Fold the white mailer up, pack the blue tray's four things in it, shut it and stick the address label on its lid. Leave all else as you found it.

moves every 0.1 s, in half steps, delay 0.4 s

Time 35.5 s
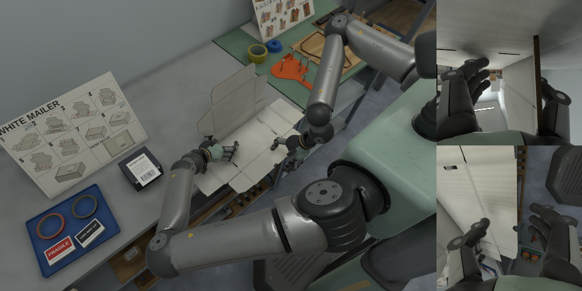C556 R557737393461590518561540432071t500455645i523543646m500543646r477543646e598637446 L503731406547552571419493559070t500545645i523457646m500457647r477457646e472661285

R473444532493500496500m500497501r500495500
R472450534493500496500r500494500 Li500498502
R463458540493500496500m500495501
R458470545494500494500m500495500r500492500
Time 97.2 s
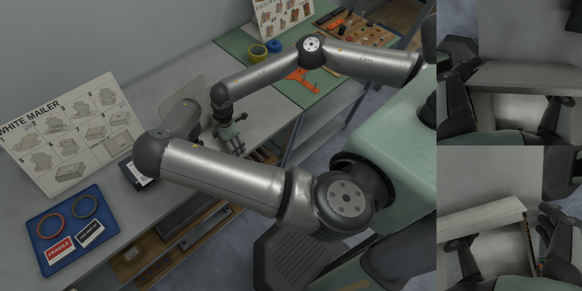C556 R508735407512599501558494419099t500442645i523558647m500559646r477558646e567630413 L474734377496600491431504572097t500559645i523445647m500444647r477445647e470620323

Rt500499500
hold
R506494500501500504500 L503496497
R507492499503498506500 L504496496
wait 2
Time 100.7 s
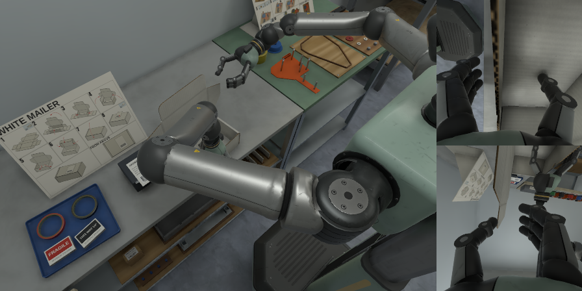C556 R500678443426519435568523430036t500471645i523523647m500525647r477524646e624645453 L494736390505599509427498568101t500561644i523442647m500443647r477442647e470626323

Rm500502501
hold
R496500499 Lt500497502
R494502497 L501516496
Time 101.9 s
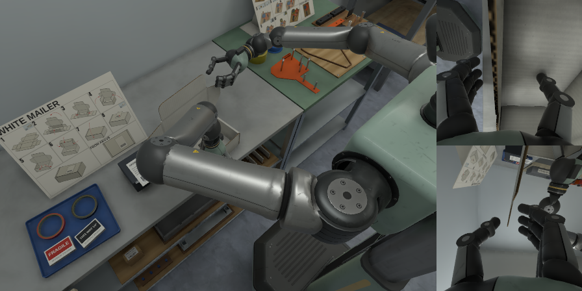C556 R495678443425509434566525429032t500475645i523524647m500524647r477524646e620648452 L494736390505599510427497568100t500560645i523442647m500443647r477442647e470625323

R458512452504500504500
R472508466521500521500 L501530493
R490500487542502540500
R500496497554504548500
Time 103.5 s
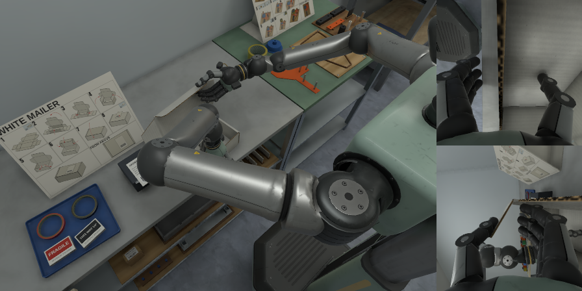C556 R483684431409509459502599517030t500473645i523524646m500521646r477522646e619646452 L494737390503599512427494568102t500562645i523442647m500442646r477442647e470626323

Ri500504501m500501500
R496504501499498499500m500501500r500501500 Li500501500m500501500r500502500
R496500507482494490500t500499500i500505501m500503500r500502500 Lt500492501i500504500r500505500
R494494511459488482500t500496501i500507501m500506501r500505501 Lt500490500i500508500r500508500
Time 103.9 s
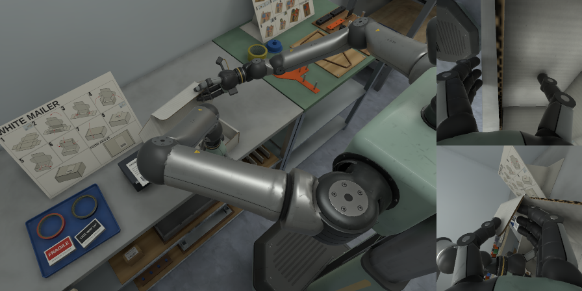C556 R481686432407512466495589545027t500476644i523521646m500521646r477522646e617644452 L494737390503599512427494568102t500562645i523442647m500442646r477442646e470625323

R499490510448488476500t500494501i500509501m500508501r500506501 Lt500486500i500510500r500511500
R503492506445490473500t500495500i500509501m500507500r500506500 L501526493t500485501i500499500r500513500
R507490504445490473500i500509501 L496494496487500490500t500484502i500499500r500514501
R508488503443490474500i500508501 L492456497489498492500r500502501
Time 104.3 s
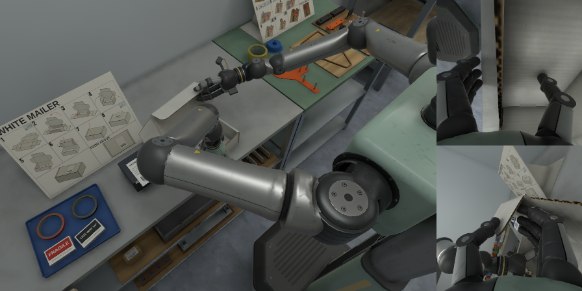C556 R480685433408513462498593536032t500473645i523521646m500523646r477524646e617644452 L494737390503599512427494568102t500562644i523444647m500442646r477443646e470625323

R510484501446492474500i500507500 L477430486492498494500t500488501
R516480499446492474500i500505500 L462422465494498500500r500495500
R530474516465494484500i500499500 L453430448494498503500t500496500
R545474540 L451434445494500503500t500496500
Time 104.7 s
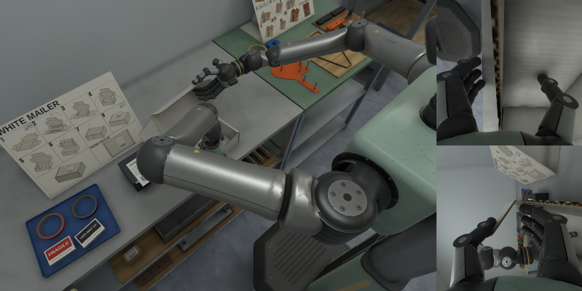C556 R481682434414511451515599496046t500467645i523528646m500530647r477530647e617647451 L493735390505599509426498568094t500554644i523445646m500442646r477454646e470623323

R554470557499500499500i500497500 L452432452494500506500t500505500i500502500m500502500r500502500e497456458
R557474557499500499500 L462434462t500497501i500507501m500507501r500506500
R578486544496504487500 L476454476497500503500t500505500i500503500m500503500r500502500
R600502521490510473500 L492482489t500499500i500504500m500504500r500504500
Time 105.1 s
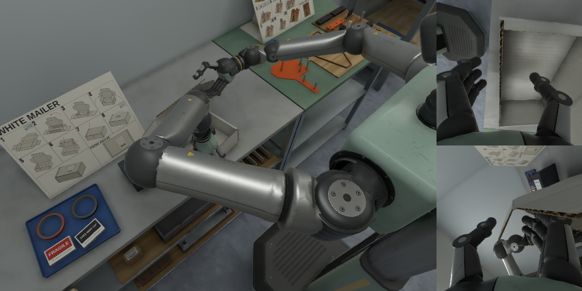C556 R485678437417507444530589467046t500467645i523533647m500530646r477531647e621647452 L485719382505600505426500567086t500546645i523445646m500443646r477449647e467614311

R612510510487514465500 Lt500497500i500506500m500506500r500505500
R615512507487514462500 Lt500495500i500509500m500509500
R613512509487514462500 Lt500500499i500505500m500511500r500505500
R609514507487514462500 Lt500501500i500505500m500505500
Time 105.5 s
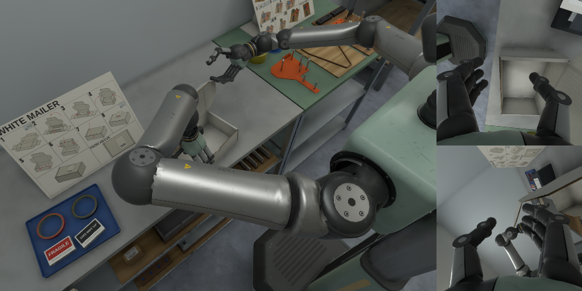C556 R500674448417512446536586464046t500467645i523531647m500530646r477531647e637641457 L477708375502600504425499567082t500547645i523449647m500447647r477453647e467608304

R610514509487512462500e579460489 Lt500501500i500504500m500504500
R610514509487512462500e574460483 Lt500498500
R607514509487512462500 Li500501500r500502500
R609514510487514462500 Lt500488499i500505499m500506499r500506499
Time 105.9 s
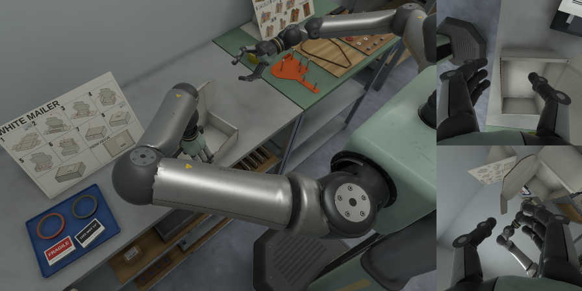C556 R525678450417531454553569450046t500467645i523531647m500530646r477531647e661633456 L477708375502600503425500567070t500545645i523456647m500457647r477458647e467608305

R609514510487514462500 Lt500498500i500501500m500501500r500501500
R606512510487512462500 Lr500498500
R609512510486512460500
R603514510487512462500 Li500499500r500498500
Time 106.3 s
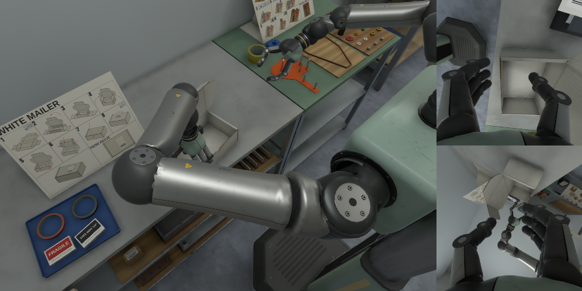C556 R550682453423549459563547438046t500467645i523531647m500531646r477531647e678626451 L477708375502600503425500567067t500544645i523459647m500459647r477460647e467608305

R569508507492508475500
R527502501
hold
R499498499500498497500
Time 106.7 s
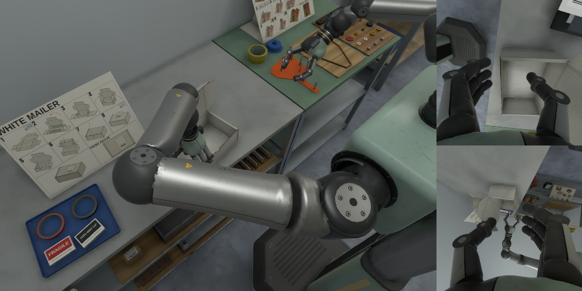C556 R574685456435565461565521427046t500467645i523531647m500531646r477531647e689623445 L477708375502600503425500567064t500542645i523460647m500460647r477460646e467608305

hold
R500498497
hold
hold
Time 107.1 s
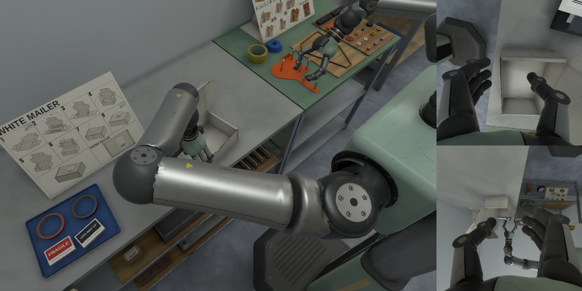C556 R580686456440569461565514425046t500467645i523531647m500531646r477531647e690623445 L477708375502600503425500567064t500542645i523460647m500460647r477460646e467608305

L499498499
R501498499 L497498497
hold
hold
hold
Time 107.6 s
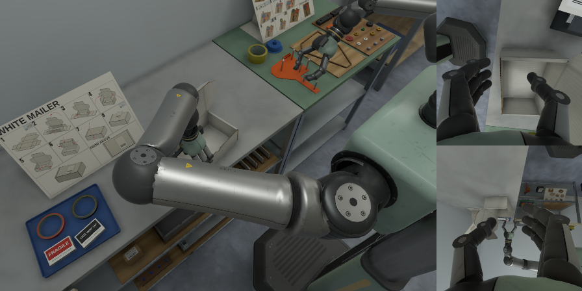C556 R580686456440570460565514426046t500467645i523531647m500531646r477531647e689623445 L477708375502600503425500567064t500542645i523460647m500460647r477460646e467608305

L500500497 B501502501
B506511506
B513524512
B520536518
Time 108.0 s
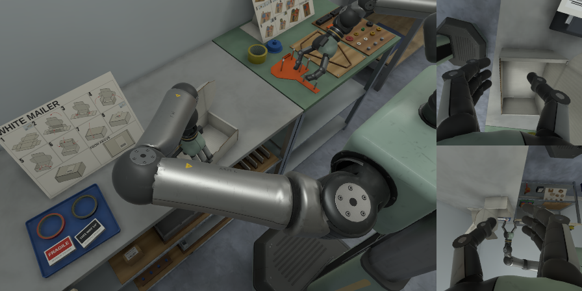C556 R580686456440570460565514426046t500467645i523531647m500531646r477531647e689623445 L477708375502600503425500567064t500542645i523460647m500460647r477460646e467608305

R486498491501500499500 B524544522
B526549524
B526548524
B522541521
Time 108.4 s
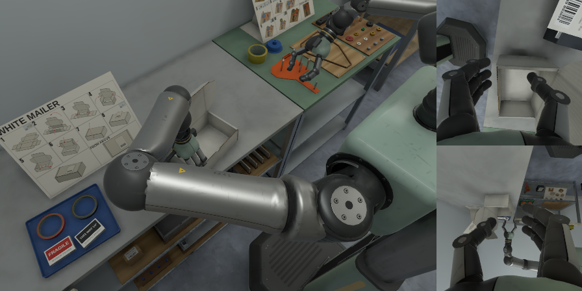C556 R566686454441569458568514428046t500467645i523531647m500531646r477531647e674622446 L466707369502600503423499564064t500542645i523460647m500460647r477460646e457608298

B516530516
B509518509
hold
hold
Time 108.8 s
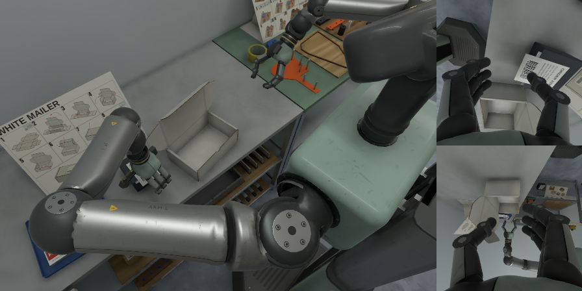C556 R532686444445570455573514433046t500467645i523531647m500531646r477531647e644623445 L438708353503600504419500559064t500542645i523460647m500460647r477460646e437608282

hold
hold
hold
hold
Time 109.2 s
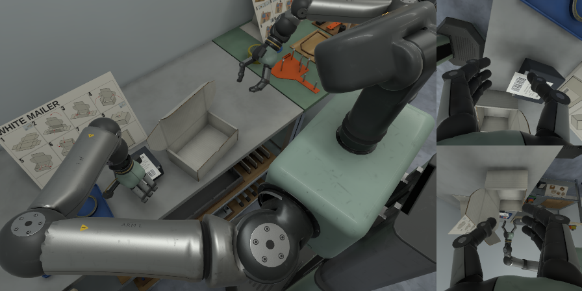C556 R527686442445570454574514434046t500467645i523531647m500531646r477531647e637623444 L434708349502600504418499557064t500542645i523460647m500460647r477460646e433608278

hold
hold
hold
hold
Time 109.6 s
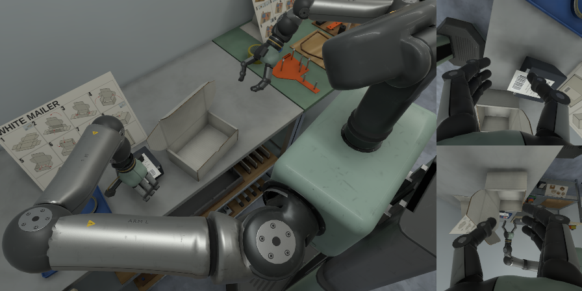C556 R527686443445570454574514434046t500467645i523531647m500531646r477531647e637623444 L434708349502600503418500557064t500542645i523460647m500460647r477460646e433608279

L449500494500484500500t500497500i500503500m500503500r500503500
L398502489499468501500t500493500i500507500m500507500r500507500
L377504484497464500500t500490500i500510500m500510500r500510500
L378506486497464500500t500488500i500511500m500511500r500511500
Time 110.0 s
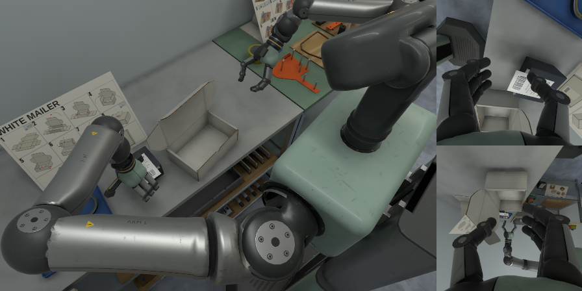C556 R527686443445570454574514434046t500467645i523531647m500531646r477531647e637623444 L434708349502600503418500557064t500542645i523460647m500460647r477460646e433608278

L380508487499464501500t500488500i500511500m500511500r500511500
L383512487499464504500t500493499i500503500m500504500r500503500
L388522487497466503500t500499500i500501500
L393530489497466503500t500498500i500502500m500502500r500502500e506530579
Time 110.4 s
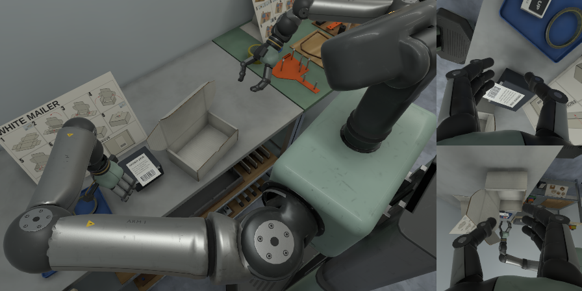C556 R527686442445570454574514434046t500467645i523531647m500531646r477531647e637623444 L410709347502600502406501535047t500534645i523469647m500469647r477469647e432611280

L412528491500472503500t500495499i500503499m500503499e511532576
Re494500503 L435520494500480503500t500486496i500507498m500508498r500508498e513536569
L446520491497484503500t500499500i500502500m500501500r500502500
L449520491497484503500i500500501
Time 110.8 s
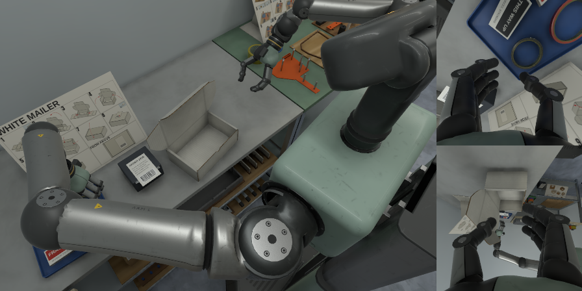C556 R527686442445570454574514434046t500467645i523531647m500531646r477531647e637623444 L385714344501600501400501509036t500528645i523473647m500474647r477473647e433616293

L465514496500490503500t500505502m500498501
hold
hold
hold
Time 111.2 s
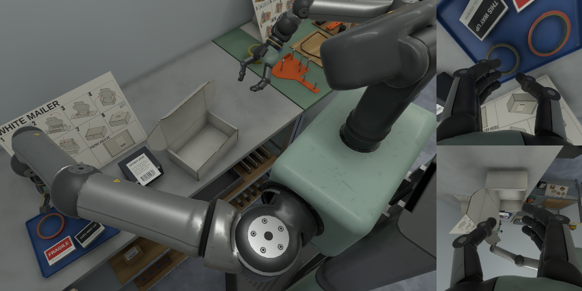C556 R527686442445570454574514434046t500467645i523531647m500531646r477531647e637623444 L372719343501600499400501494027t500522644i523477646m500477646r477477646e437626310

hold
hold
hold
L506500497
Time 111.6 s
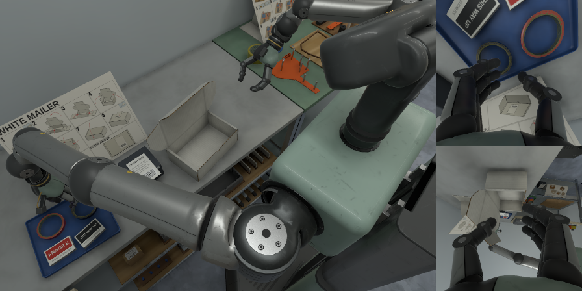C556 R527686442445570454574514434046t500467645i523531647m500531646r477531647e637623444 L370719343500600500400500493031t500525645i523476647m500477647r477477646e438629313

hold
L506498494
hold
hold
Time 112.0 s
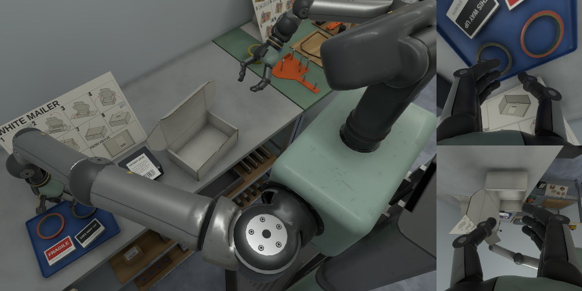C556 R527686443445570454574514434046t500467645i523531647m500531646r477531647e637623444 L370720343500600500400500493031t500525645i523476647m500477647r477477646e438629312

L507524490500480500500
L509550483500462500500
L507556484500464500500
L506548489501474501500
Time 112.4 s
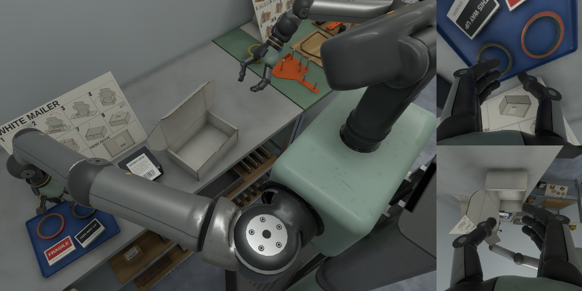C556 R527686442445570454574514434046t500467645i523531647m500531646r477531647e637623444 L370720343500600500400500493031t500525645i523476647m500477647r477477646e438628312

L506540492
L506532494
L504516499500500500500
hold
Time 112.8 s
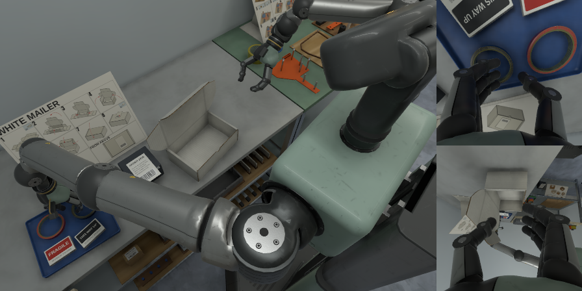C556 R527686443445570454574514434046t500467645i523531647m500531646r477531647e637623444 L370731341500600500405500469031t500525645i523476647m500477647r477477646e439637313

L504500496
hold
hold
Lt500498500i500502500m500501500r500501500
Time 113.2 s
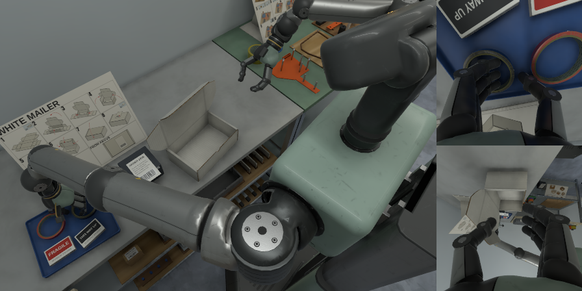C556 R527686443445570454574514434046t500467645i523531647m500531646r477531647e637623444 L371735341500600500405500467031t500525645i523476647m500477646r477477646e441641315

Lt500495500i500505500m500505500r500504500
hold
Lt500495500i500505500m500505500r500504500
Lt500495500i500505500m500505500r500504500
Lt500495500i500505500m500505500r500504500
Lt500495500i500505500m500505500r500504500
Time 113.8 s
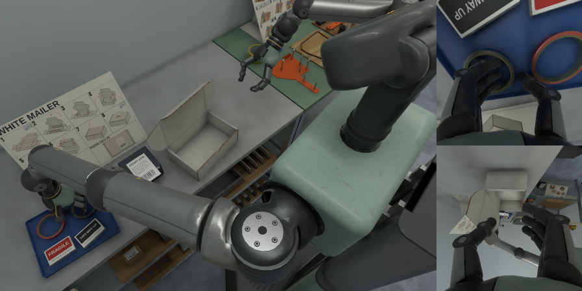C556 R527686443445570454574514434046t500467645i523531647m500531646r477531647e637623444 L371735341500600500405500467026t500522645i523479647m500479646r477479646e440641315

Lt500495500i500505500m500505500r500504500
Lt500499500i500505500m500505500r500505500
Li500500499m500505500r500499500
Lm500505500r500499500
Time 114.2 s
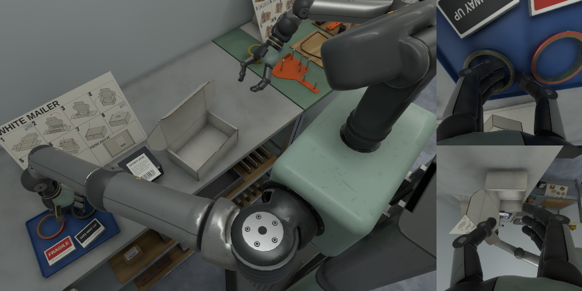C556 R527686443445570454574514434046t500467645i523531647m500531646r477531647e637623444 L370735340500600500405500467015t500518645i523484647m500485646r477483646e440641314

Li500499500m500505500
Lm500505500
Lt500495498i500503499m500501499r500503499
Lt500490496i500506498m500502498r500505498
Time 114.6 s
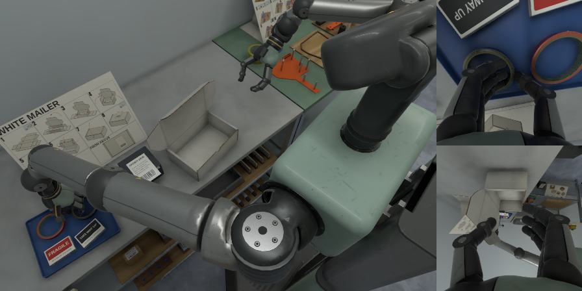C556 R527686443445570454574514434046t500467645i523531647m500531646r477531647e637623444 L370735340500600500405500467009t500517645i523486647m500490647r477484647e440641314

Lt500486494i500508497m500504497r500507497
L504492496t500488495r500507498
L504458496
L506424497
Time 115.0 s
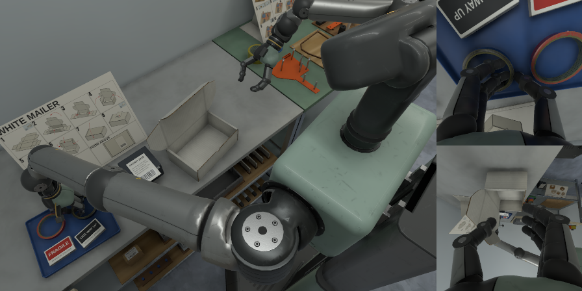C556 R527686443445570454574514434046t500467645i523531647m500531646r477531647e637623444 L370735340500600500405500467004t500516645i523485646m500494646r477484646e440641314

L518408499501498501500
L535410501
L559432509501496499500
L583464518501496499500
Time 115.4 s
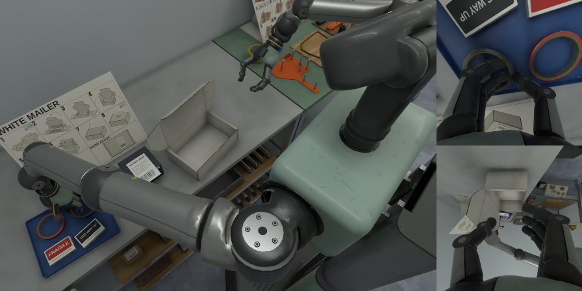C556 R527686443445570454574514434046t500467645i523531647m500531646r477531647e637623444 L370727341500600500405500467002t500514644i523486646m500495645r477485646e438634311

L598480527503496500500
L610488531503494500500e496478453
L622494534503494500500e500466475
L629496533503494500500e501472487
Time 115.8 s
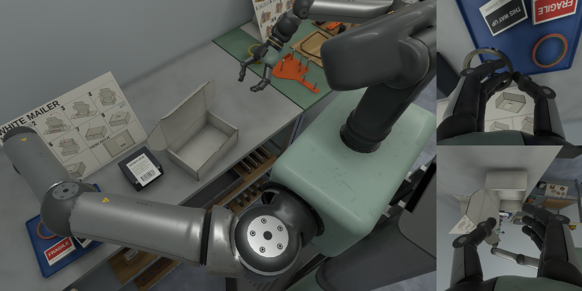C556 R527686442445570454574514434046t500467645i523531647m500531646r477531647e637623444 L382713343499600501406499465002t500514644i523486646m500495645r477485646e432622291

L629496533503492500500e503474503
L629496533503492500500e503480514
L624496531503494500500e503492525
L623496533503494500500
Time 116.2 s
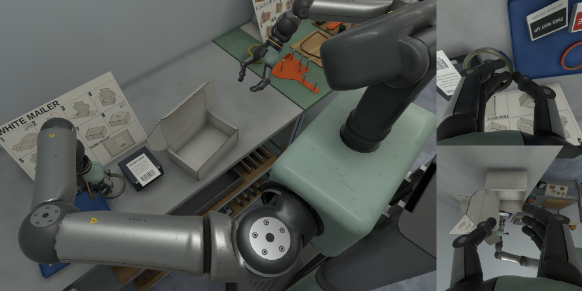C556 R527686443445570454574514434046t500467645i523531647m500531646r477531647e637623444 L407711351496600502408498461002t500514644i523486646m500495645r477485646e432616283

L624494534503492500500
L624494531503492500500e510492561
L624494531503494500500e517474574
L622494534503494500500e524480586
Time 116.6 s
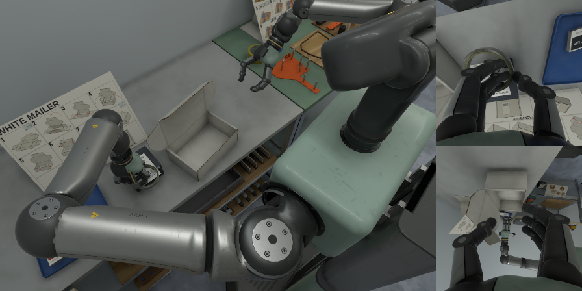C556 R527686443445570454574514434046t500467645i523531647m500531646r477531647e637623444 L434710359495600504410497456002t500514644i523486646m500495645r477485646e432613287

L614494544501492501500
L603496564501492501500e541496609
L583498586504492501500e558480615
L558498606504492501500e565482608
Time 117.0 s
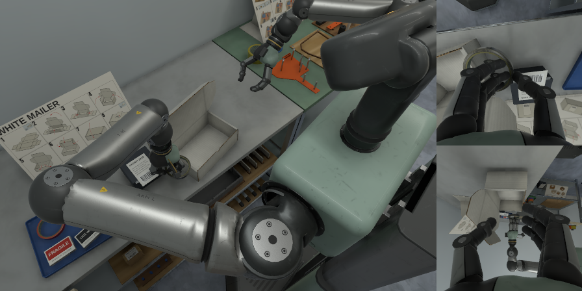C556 R527686443445570454574514434046t500467645i523531647m500531646r477531647e637623444 L461709367493600506413497451002t500514644i523486646m500495645r477485646e436609302

L539498616504494501500
L530500620504494501500
L522516608504494501500
L515550572t500490496i500508497m500503499r500508497
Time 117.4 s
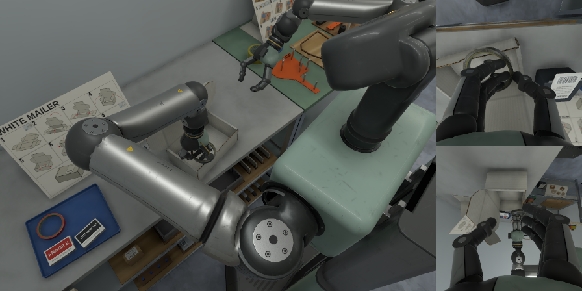C556 R527686443445570454574514434046t500467645i523531647m500531646r477531647e637623444 L480709386491599507416496446002t500514644i523486646m500495645r477485646e447607327

L507580535501498501500
L500592511
L499582499
L499566496
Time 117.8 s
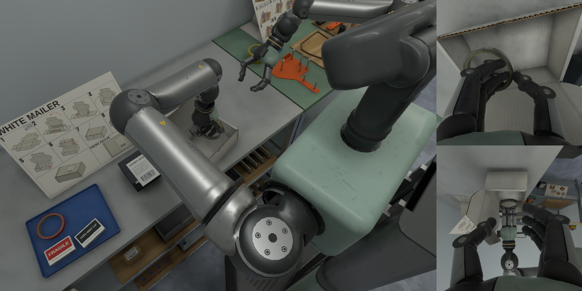C556 R527686443445570454574514434046t500467645i523531647m500531646r477531647e637623444 L486714408490599508418497442002t500514644i523486646m500495645r477485646e460613343

L499540496
L501516496503500500500
hold
hold
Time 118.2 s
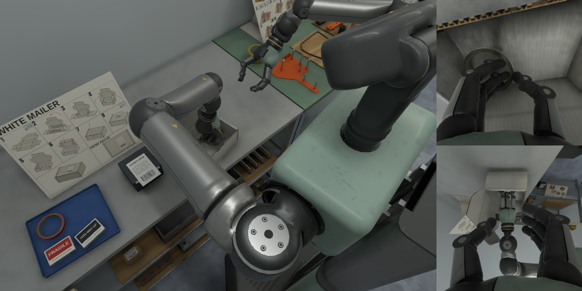C556 R527686443445570454574514434046t500467645i523531647m500531646r477531647e637623444 L485732410489599508419496442002t500514644i523486646m500494646r477485646e463625347

Lt500491497i500506498m500502499r500506498
L500498497t500496499i500503499m500501500r500502499
L500496497t500500499i500499500m500499500r500499500
L500494497t500500499
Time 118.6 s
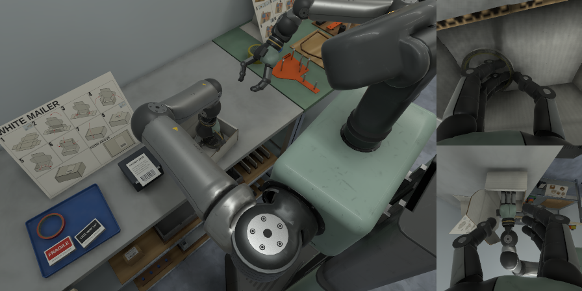C556 R527686443445570454574514434046t500467645i523531647m500531646r477531647e637623444 L486734410490599509419497442002t500515644i523486646m500495645r477485646e463626347

L500494497t500501500i500499500m500499500r500499500
L500494497t500501500i500499500m500499500r500499500
L500494497t500502500i500498500m500497500r500498500
L500486497t500507500i500493500m500492500r500494500
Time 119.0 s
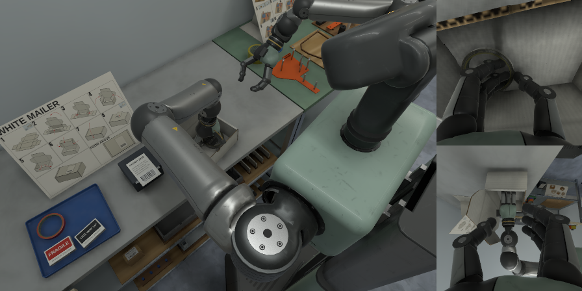C556 R527686443445570454574514434046t500467645i523531647m500531646r477531647e637623444 L486734410490599509419497442005t500516644i523485646m500494646r477484646e463626347

L500446497t500509500i500491500m500486501r500491500
L499404496t500507500i500494500m500486501r500494500
L492390480500498500500r500498500
L483402458500496500500t500501500e476424467
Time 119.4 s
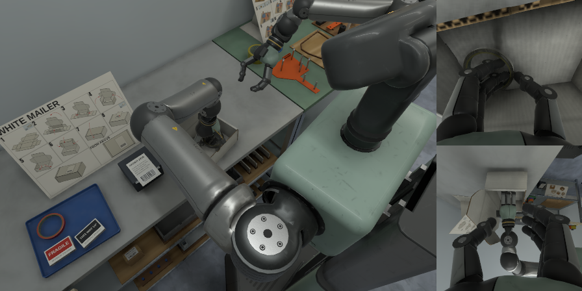C556 R527686443445570454574514434046t500467645i523531647m500531646r477531647e637623444 L486732410490599509419497442010t500519644i523482646m500491646r477481646e463625347

L469442421499492499500e460432446
L453480388499486499500e441466424
L441500375499484499500e431490405
L431500383500484497500e436498400
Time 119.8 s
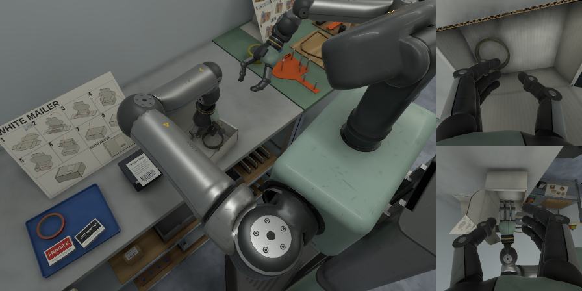C556 R527686443445570454574514434046t500467645i523531647m500531646r477531647e637623444 L484711406489599509420497440030t500525645i523476646m500477647r477476646e458611341

L417502397499484499500e444500395
L403506411499484499500e455506398
L390510423499484499500e459516394
L381510435500484500500
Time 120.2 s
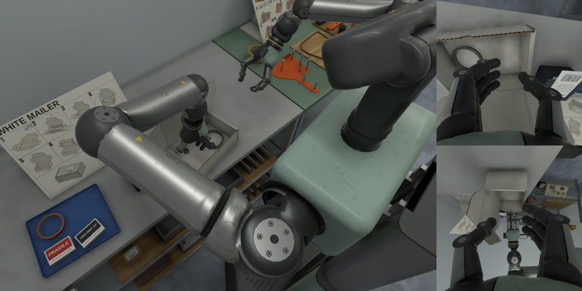C556 R527686443445570454574514434046t500467645i523531647m500531646r477531647e637623444 L471709382489599508427498432031t500525645i523476646m500477647r477476646e443606320

L378510438500484500500
L377510439500484500500
L378510440500486500500
L377510439500484500500e496510445
